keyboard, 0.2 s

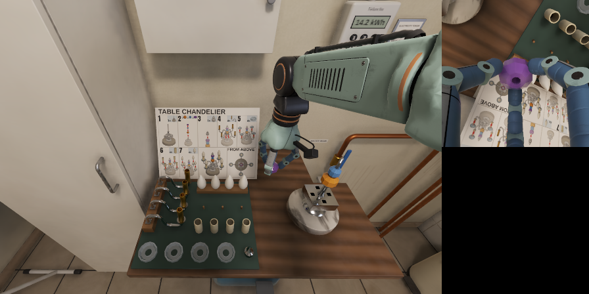R 146 386 366, -1 100 0, -100 -1 0, 32, tips 0 -24 146, 21 12 147, -21 12 146. Base. Head 0 41. Camera 636, 0 66 75, 100 0 0

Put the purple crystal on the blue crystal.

> d38 r25 s1 x15
